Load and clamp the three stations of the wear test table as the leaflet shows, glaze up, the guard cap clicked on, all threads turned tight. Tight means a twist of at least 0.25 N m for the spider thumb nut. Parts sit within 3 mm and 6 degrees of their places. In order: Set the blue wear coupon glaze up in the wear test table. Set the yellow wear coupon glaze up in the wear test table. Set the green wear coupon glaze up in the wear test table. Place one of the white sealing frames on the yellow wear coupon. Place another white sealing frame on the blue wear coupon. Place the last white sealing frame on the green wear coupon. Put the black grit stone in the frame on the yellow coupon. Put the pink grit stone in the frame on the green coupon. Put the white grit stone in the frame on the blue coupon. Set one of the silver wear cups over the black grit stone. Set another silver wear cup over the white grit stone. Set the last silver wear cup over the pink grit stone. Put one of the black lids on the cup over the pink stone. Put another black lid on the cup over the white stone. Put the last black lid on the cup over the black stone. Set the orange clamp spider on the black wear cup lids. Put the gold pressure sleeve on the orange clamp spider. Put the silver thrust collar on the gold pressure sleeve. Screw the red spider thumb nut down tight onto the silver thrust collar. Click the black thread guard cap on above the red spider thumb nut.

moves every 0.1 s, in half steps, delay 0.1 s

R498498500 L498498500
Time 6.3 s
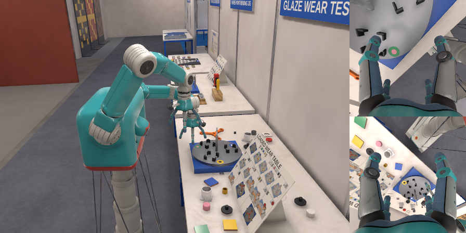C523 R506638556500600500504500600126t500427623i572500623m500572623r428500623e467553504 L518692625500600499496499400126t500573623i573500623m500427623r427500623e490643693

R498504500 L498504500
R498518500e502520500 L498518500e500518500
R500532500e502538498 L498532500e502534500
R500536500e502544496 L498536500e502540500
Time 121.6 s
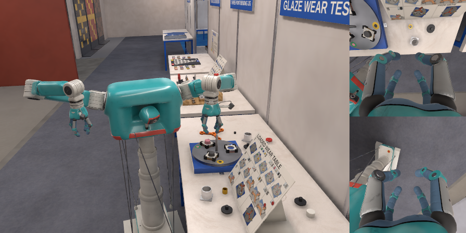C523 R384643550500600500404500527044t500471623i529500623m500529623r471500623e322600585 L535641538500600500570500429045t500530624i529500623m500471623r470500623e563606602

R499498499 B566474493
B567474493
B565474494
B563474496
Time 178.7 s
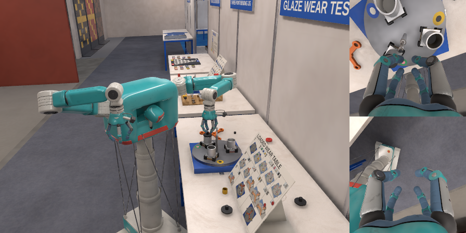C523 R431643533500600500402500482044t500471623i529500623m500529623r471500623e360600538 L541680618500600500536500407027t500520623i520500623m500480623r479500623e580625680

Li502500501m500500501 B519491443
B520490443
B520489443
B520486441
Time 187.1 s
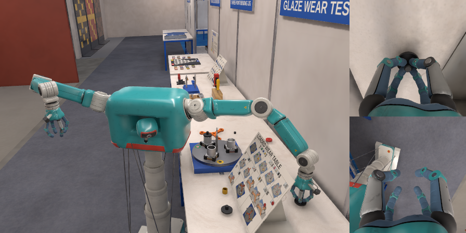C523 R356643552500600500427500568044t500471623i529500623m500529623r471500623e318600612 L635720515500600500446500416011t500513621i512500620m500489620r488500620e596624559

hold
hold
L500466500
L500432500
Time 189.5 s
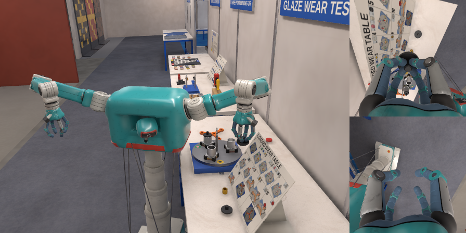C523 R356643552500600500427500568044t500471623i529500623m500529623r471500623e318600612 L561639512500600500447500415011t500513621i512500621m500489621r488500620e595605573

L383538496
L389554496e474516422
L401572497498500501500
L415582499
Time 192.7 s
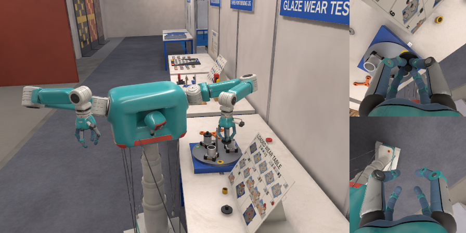C523 R403643525500600500401500515044t500471623i529500623m500529623r471500623e337600553 L560672582500600500503500400011t500513621i512500621m500489621r488500620e598618644

B484521610
B486523607
B488525603
B489526600
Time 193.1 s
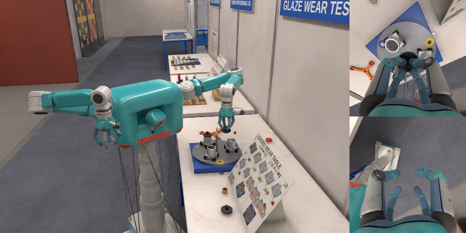C523 R425643522500600500400500492044t500471623i529500623m500529623r471500623e354600534 L564672614500600500527500404011t500513621i512500621m500489621r488500620e586618683

B490527596
B491529589
B491531580
B492532572
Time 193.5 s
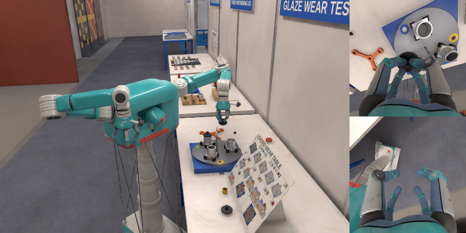C523 R444643522500600500404500472044t500471623i529500623m500529623r471500623e373600520 L562672640500600500545500411011t500513621i512500621m500489621r488500620e571617712

B494533565
L500498500 B495535553
R502498500 L502500498 B497536537
R496498499 L497496496500502500500 B498537527
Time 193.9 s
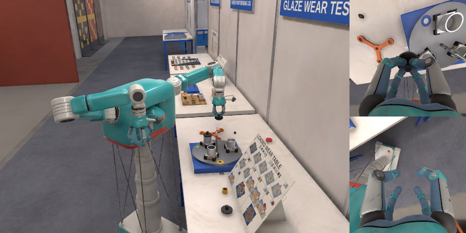C523 R459643524500600500409500459044t500471623i529500623m500529623r471500623e388600512 L559672657500600500557500418011t500513621i512500621m500489621r488500620e557617730

R496496500 B499538511
R496496500500502500500 L500498498 B500539509
B502539522
R500498502 Li485501491m499512493r513501493 B504540531
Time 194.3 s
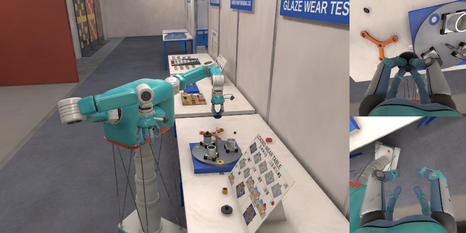C523 R467643525500600501412500453044t500471623i529500623m500529623r471500623e397600508 L558672664500600500562500422011t500513621i512500621m500489621r488500620e551618736

B506541535
L502498500 B507542542
R498498500 B508543547
B508545546
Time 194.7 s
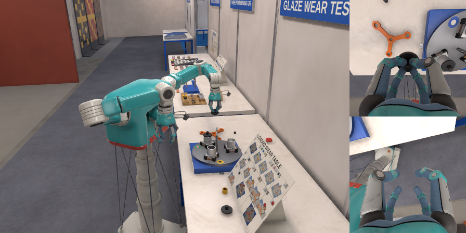C523 R489643528500600501421500439044t500471623i529500623m500529623r471500623e423600500 L555672680500600500575500433011t500513621i512500621m500489621r488500620e537618751

R502498502 L500498502 B507547542
B506549533
B504550519
B502552503
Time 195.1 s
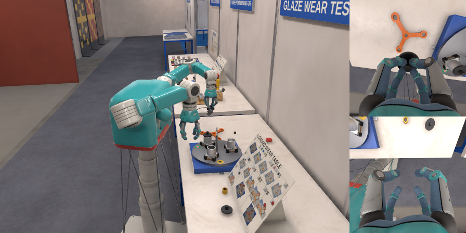C523 R513643535500600500433500426044t500471623i529500623m500529623r471500623e453600495 L551672697500600500585500448011t500513621i512500621m500489621r488500620e519618763

R496496499 L498498499
R494496500
R492496499 L496496499
hold
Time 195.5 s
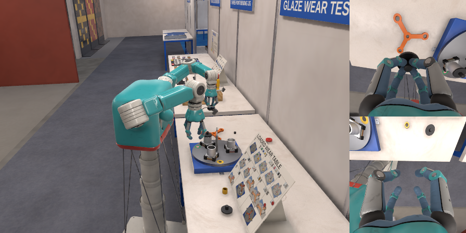C523 R515643534499600500433500426044t500471623i529500623m500529623r471500623e455600495 L553672696500600499585500448011t500513621i512500621m500489621r488500620e521618762

L499498502i486501491m499512493r513501493
Li486501491m499512493r513501493
Li486501491m499512493r513501493
Li486501492m499512494r513501493
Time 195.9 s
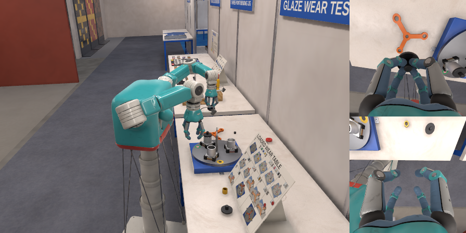C523 R515643535500600500433500425044t500471623i529500623m500529623r471500623e455600495 L552672697500600500586500449011t500513621i512500620m500489621r488500620e520618763

Li486501492m499512493r513501493
Li486501492m499512493r514501493
L504498489i486501492m499512493r514501493 B500500500
L508500461i486501492m499512494r514501493
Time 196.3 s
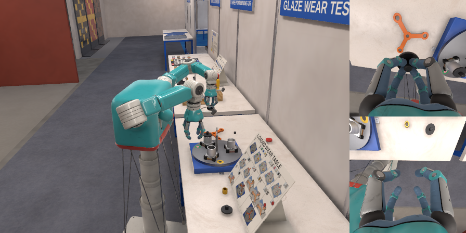C523 R515643535500600500434500425044t500471623i529500623m500529623r471500623e456600494 L552672697500600500586500449011t500513621i512500620m500489621r488500620e520618763

L519506429i486501492m499512494r514501493
R505498504500498500500 L523510407i486501491m499512493r514501492
L524510392i486501492m499513493r514501492
R496496501500500500500 L529510377i486501492m499513493r514501492
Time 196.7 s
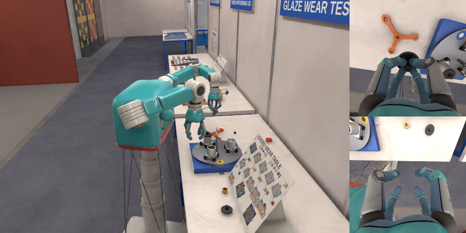C523 R516643535499600500434500425044t500471623i529500623m500529623r471500623e457600494 L556674683500600500586500449011t500513621i512500620m500489621r488500621e533622752

R497500497 L536514371i486501492m499512493r514501492
L536518371i486501492m498512493r514501492
R496498501 L533520374i486501492m498512493r514501492e546516378
R494496500 L530520375i486501492m498512493r514501492e534508377
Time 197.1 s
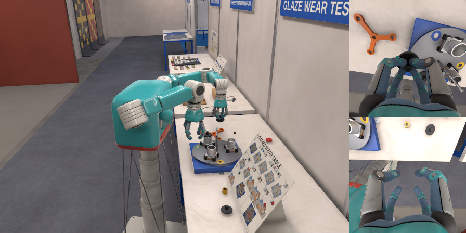C523 R516643535499600500434500425044t500471623i529500623m500529623r471500623e457600494 L563678656499600500586501449011t500513621i512500620m500489621r488500621e548628727

L529522379i486501492m498512493r514501492e520514381
R498498499500502500500 L528526389i486501492m498512493r514501492
L524526409i486501492m498512493r514501492
R497496501 L518520434i486501492m498512493r514501491
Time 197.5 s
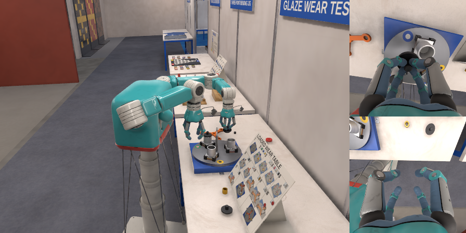C523 R515643535499600500434500425044t500471623i529500623m500529623r471500623e456601494 L570683630499600501586501449011t500513621i512500620m500489621r488500621e553631701

R496496501 L511516459i486501492m498512493r514501491
L504506480i486501492m498512493r514501492
L501500496i486501492m498512493r514501492
Li486501492m498512493r514501492
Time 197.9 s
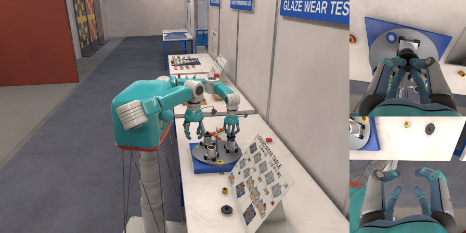C523 R515643535499600500434500425044t500471623i529500623m500529623r471500623e456600494 L573687620500600500586500449011t500513621i512500620m500489621r488500621e552633690

Li486501492m498512493r514501492
Li486501492m498512493r514501492
Li486501492m498512493r514501492
L499502502i486501492m498512493r514501492
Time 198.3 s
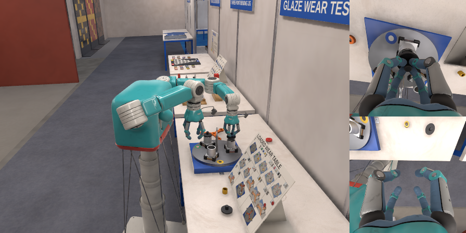C523 R515643535499600500434500425044t500471623i529500623m500529623r471500623e456600494 L573687620500600500586500449011t500513621i512500620m500489621r488500621e552633690

L500508506i486501492m498512493r514501492
L500510506i486501492m498512493r514501492
L499508502i486501492m498512493r514501492
L498506499i486501492m498512493r514501492
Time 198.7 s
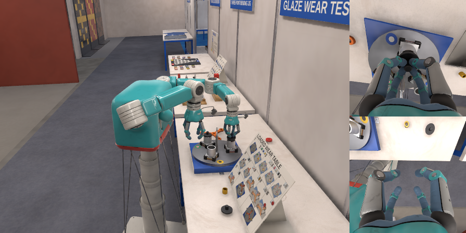C523 R515643535499600500434500425044t500471623i529500623m500529623r471500623e456600494 L573689621500600500586500449011t500513621i512500620m500489621r488500621e552634691

L496506499i486501492m498512493r514501492
L498506499i486501492m498512493r514501492
L498506499i486501492m498512493r514501492
L497504501i486501492m498512493r514501492
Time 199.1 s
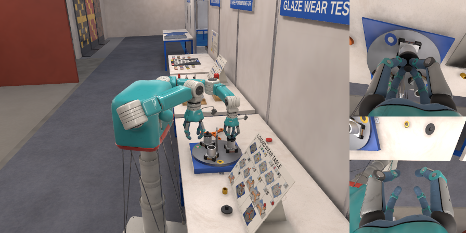C523 R515643535499600500434500425044t500471623i529500623m500529623r471500623e456600494 L573691621500600500586500449011t500513621i512500620m500489621r488500621e552635690

L497500501i486501492m498512493r514501492
Li486501492m498512493r514501492
Li486501492m498512493r514501492
Lt500492496i488501493m498511494r512501493
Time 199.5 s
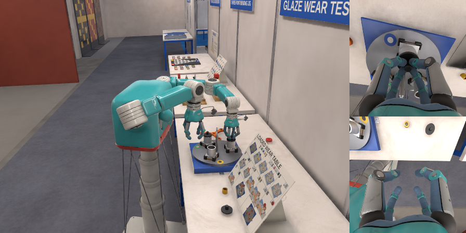C523 R515643535499600500434500425044t500471623i529500623m500529623r471500623e456600494 L573692621500600500586500449011t500513621i512500620m500489621r488500621e552636690

Lt500497499i495501498m499505498r505501498
Lt500501500i501500500m500499500r499500500
Lt500502500i502500500m500498500r498500500
Lt500502500i502500500m500497500r498500500
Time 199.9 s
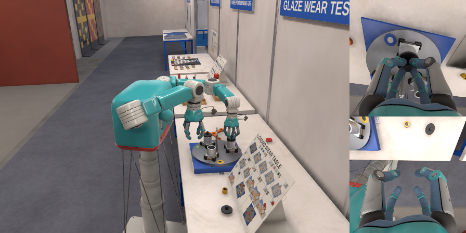C523 R515643535499600500434500425044t500471623i529500623m500529623r471500623e456600494 L573692621500600500586500449012t500514621i513500621m500488621r487500621e552636690

Lm500498500
Lt500501500r499500500
hold
R498498499t500502500i498500500m500498500r502500500 Lt500502500
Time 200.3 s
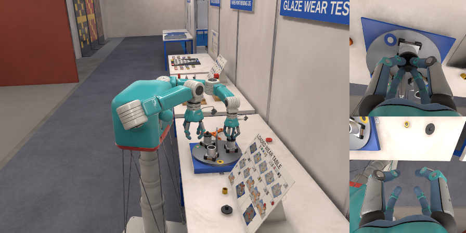C523 R515643535499600500434500425044t500471623i529500623m500529623r471500623e456600494 L573692621500600500586500449016t500516621i515500621m500486621r485500621e552636690

R512512487t500504500i496500500m500495500r504500500 L497474503
R530532470t500504500i496500500 L496442511
R547554456t500504500i496500500m500495500r504500500 L491420537i502500500m500497500r499500500
R559572445t500501500i498500500m500498500r502500500 L481412567t500501501i503500501m500496501r497500501
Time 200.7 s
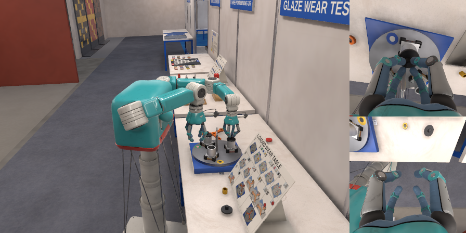C523 R519646532499600500433500425037t500474623i526500623m500525623r474500623e457602494 L573686622500600500586500449018t500517621i515500621m500486621r485500621e553633692

R561586444t500506498i491500497m500491497r509500497e533526496 L474412590t500502502i504500502m500495502r496500502
R560594443t500501500i499500500m500498500r501500500e536526499 L471418602i504500502r496500502
R556602446t500506498i491500497m500490496r509500497 L467424607t500502501
R551606449t500499501i501500501m500500501r499500501 L466430611m500498500
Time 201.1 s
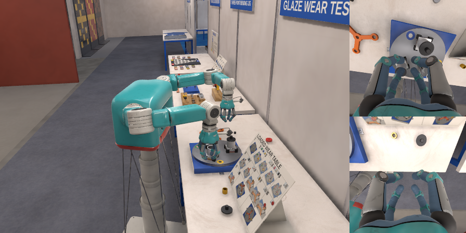C523 R532665519499600501433500425027t500479622i520500622m500519622r480500622e465607493 L568668639501600499586499449025t500519623i518500623m500481623r481500622e552623710

R548610454t500506498i491500497m500492497r509500497 L466434615r499500500
R542612461499498497500t500498501i504500502m500506502r496500502 L466440617i501500500m500499500
R535608469 L465446621r499500500
R527600475499500497500 L465450621
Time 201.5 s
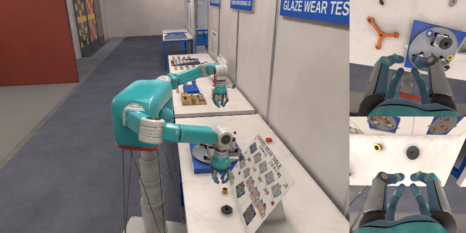C523 R543689509499600501434500425020t500482621i516500621m500515621r484500621e474618494 L561655664501600499586499449027t500520623i520500623m500479623r480500623e544616733

R518580483t500498501 L465456615
R509556490 L468464603
R504530495 L475472580
L482480557
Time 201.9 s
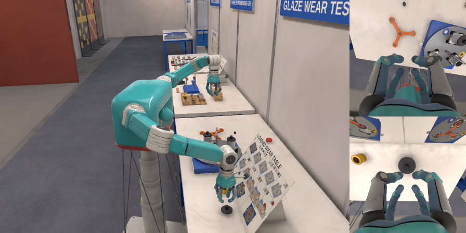C523 R547707505499600500434500425030t500478623i522500623m500522623r478500623e481628496 L554646688500600499586499449028t500520623i520500623m500479623r479500623e528612754

L490488532
hold
hold
L498498499
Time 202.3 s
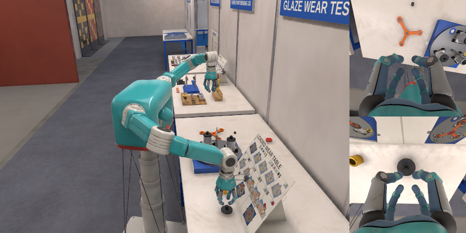C523 R548709505500600500434500425031t500478623i522500623m500522623r478500623e481629496 L552643696500600499586500449028t500520623i520500623m500479623r479500623e521611759

R499498502500502500500
R503496503500524500500e507496504
R507496504500550500500
R509498505498566499500
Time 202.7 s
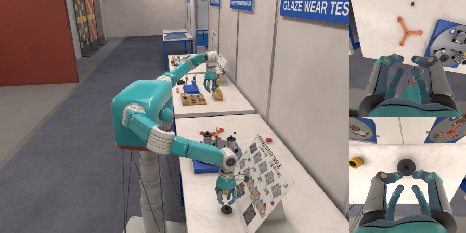C523 R548709505500600500428500430031t500478623i522500623m500522623r478500623e481628496 L552643696500600500586500449028t500520623i520500623m500479623r479500623e521611759

R507500504498568499500
R506498502500546500500
R502496501500518500500
hold
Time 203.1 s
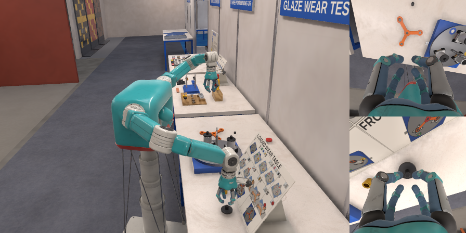C523 R550709506500600500406500467031t500478623i522500623m500522623r478500623e483628497 L552643696500600500586500449028t500520623i520500623m500479623r479500623e521611759

hold
R497516501
R497534503
R497538501
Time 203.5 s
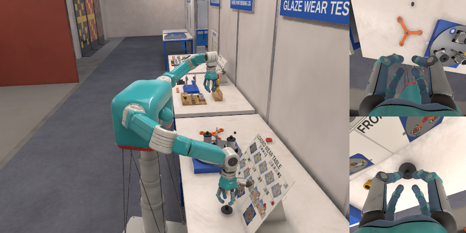C523 R550710506500600500405500469031t500478623i522500623m500522623r478500623e484629497 L552643696500600500586500449028t500520623i520500623m500479623r479500623e521611759

R498528499
R497520501
R497514501t500504500i496500500m500497500r504500500
R498508499t500505500i495500500m500496500
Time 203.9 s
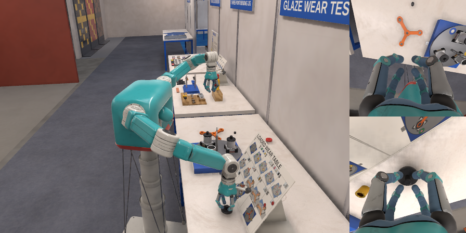C523 R550718506500600500405500468031t500478623i522500623m500522623r478500623e485633498 L552643696500600500586500449028t500520623i520500623m500479623r479500623e521611759

R498504499t500505500m500496500r504500500
R500502500t500502499i497500499m500497499r503500499
Rt500506497i491500496m500491496r510500496
R498498499t500502499i497500499m500497499r503500499
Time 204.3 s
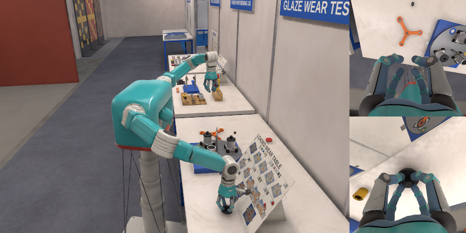C523 R550719506500600500405500468022t500483623i517500623m500518623r482500623e485634498 L552643696500600500586500449028t500520623i520500623m500479623r479500623e521611759

Rt500506498i491500496m500492497r508500496
Rt500509496i486500493m500487494r513500493
Rt500510495i485500492m500486492r515500492
hold
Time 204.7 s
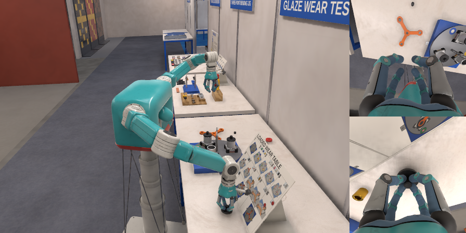C523 R550720506500600500405500468012t500488621i512500621m500513621r487500621e485634498 L552643696500600500586500449028t500520623i520500623m500479623r479500623e521611759

hold
R497470510m500488493
R496440526e493462496 Le500500500
R496424555e496448501
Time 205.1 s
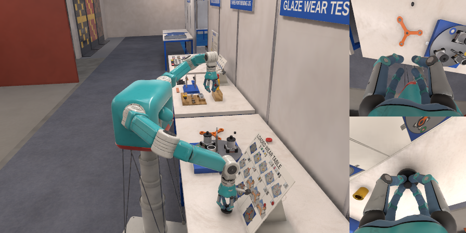C523 R550718507499600500405499468011t500488621i512500621m500512620r488500621e485633498 L552643696500600500586500449028t500520623i520500623m500479623r479500623e521611759

R492422581e499452504
R490424600
R492428608
R490436614
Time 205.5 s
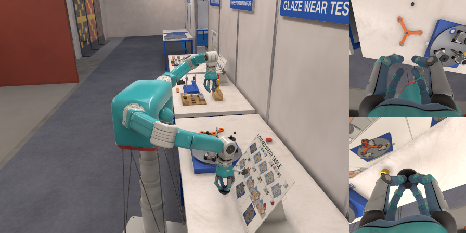C523 R548701523500600500405500468011t500488621i512500621m500512620r488500621e485622499 L552643696500600500586500449028t500520623i520500623m500479623r479500623e521611759

R489442616
R490450620
R489456622e547474544
R489464624e552474554
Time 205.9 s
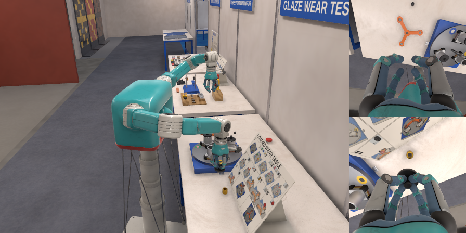C523 R546689548500600500405500468011t500488621i512500621m500512620r488500621e492617505 L552643696500600500586500449028t500520623i520500623m500479623r479500623e521611759

R488472626
R488480628
R488488626
R489500616
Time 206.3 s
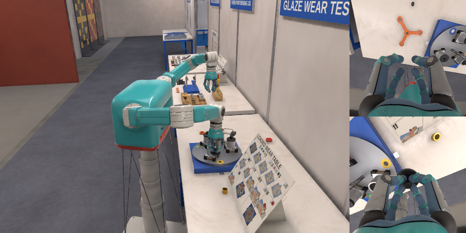C523 R544683575500600500405500468011t500488621i512500621m500512620r488500621e504612518 L552643696500600500586500449028t500520623i520500623m500479623r479500623e521611759

R490508600
R492512575
R494514553
R496508526
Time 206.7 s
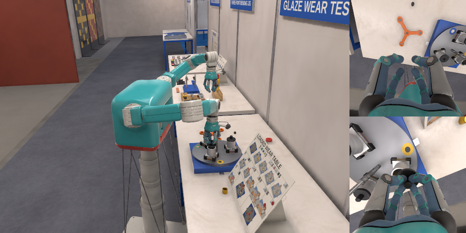C523 R542685597499600499405499468011t500488621i512500621m500512620r488500621e514614533 L552643696500600500586500449028t500520623i520500623m500479623r479500623e521611759

R498500508
hold
R498498499501500498500
hold
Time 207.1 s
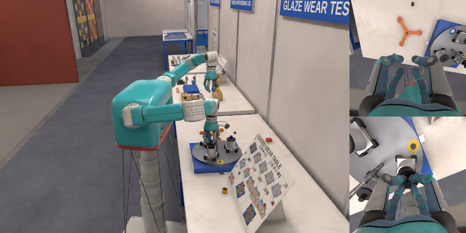C523 R542686601499600500405499468011t500488621i512500621m500512620r488500621e515615536 L552643696500600500586500449028t500520623i520500623m500479623r479500623e521611759

hold
R501500503
R505504506
R503506505
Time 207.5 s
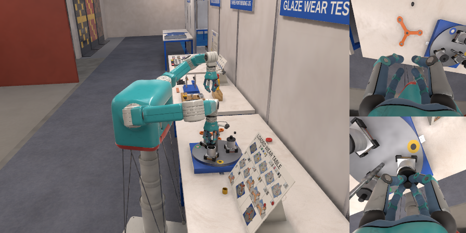C523 R542687601500600500405500468011t500488621i512500621m500512620r488500621e515615536 L552643696500600500586500449028t500520623i520500623m500479623r479500623e521611759

R501506503
R500508500
R498508499
R497508501
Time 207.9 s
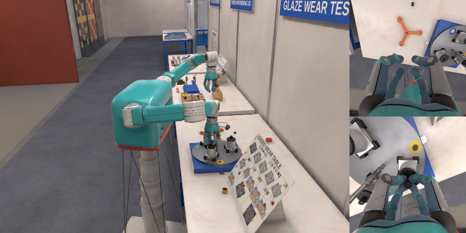C523 R543689601500600500405500468011t500488621i512500621m500512620r488500621e516616537 L552643696500600500586500449028t500520623i520500623m500479623r479500623e521611759

R497508501
R499506502
R500506500
hold
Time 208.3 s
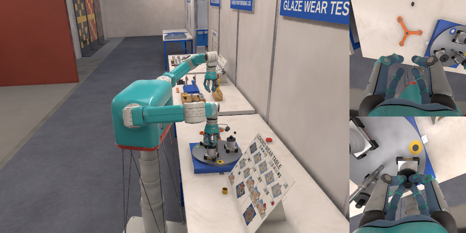C523 R543691602500600500405500468011t500488621i512500621m500512620r488500621e516617537 L552643696500600500586500449028t500520623i520500623m500479623r479500623e521611759

hold
Rt500506497i489500495m500491496r510500495
Rt500502499i496500499m500497499r504500499
Rt500499500i501500500m500501500r499500500
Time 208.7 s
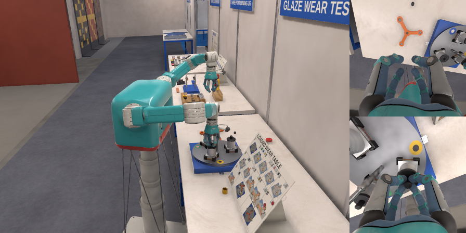C523 R543692602500600500405500468011t500488621i512500621m500512620r488500621e516618537 L552643696500600500586500449028t500520623i520500623m500479623r479500623e521611759

Rt500498500i502500500m500502500r498500500
R498500499t500497500i503500500m500502500r497500500
hold
Rr499500500
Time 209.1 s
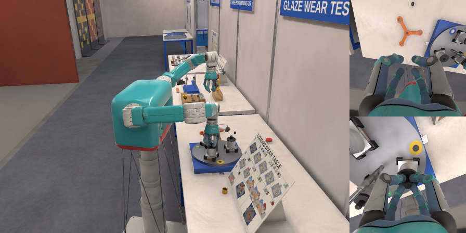C523 R543692601500600500405500468015t500486621i514500621m500515621r485500621e516618537 L552643696500600500586500449028t500520623i520500623m500479623r479500623e521611759

Ri501500500
R497494501i501500500 L500500500t500504500i504500500m500496500r496500500
R497470497 L510522507500496500500t500510500i510500500m500490500r490500500
R495440490t500498500i502500500m500501500r498500500e487464488 L521548515500490500500m500491500
